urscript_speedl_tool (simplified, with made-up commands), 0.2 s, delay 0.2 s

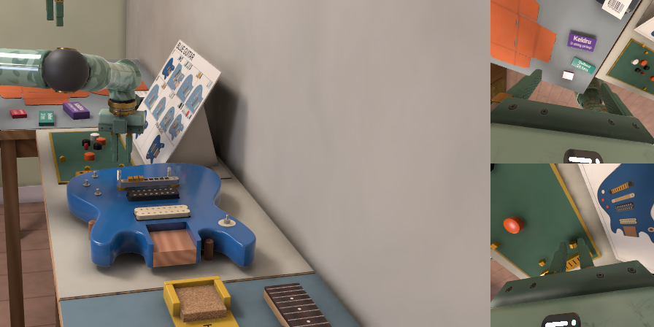R -275 597 1641, 0 100 0, 100 0 2, 21. L -565 335 2123, 0 100 0, 47 0 -88, 110. Base. Camera 627, 2 34 94, 100 -7 0

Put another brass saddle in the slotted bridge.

right: speedl(in_tool([-0.004, 0.001, 0.010, 0.00, 0.00, 0.01]), a=5)
right: rq_move(206)
left: speedl(in_tool([0.000, 0.000, 0.000, 0.00, 0.00, 0.00]), a=5)
left: rq_move(0)
set_base([0.000, 0.000, 0.00])
